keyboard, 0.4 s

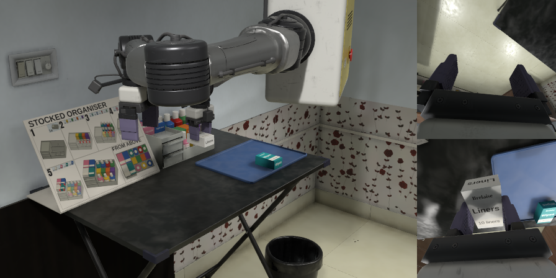R -33 579 1717, 0 100 -1, 67 0 74, 49. L -157 358 1111, 0 100 0, 32 0 95, 94. Base. Camera 1467, 0 33 94, 100 1 0

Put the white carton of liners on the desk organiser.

R> a84 r32 w33 x2
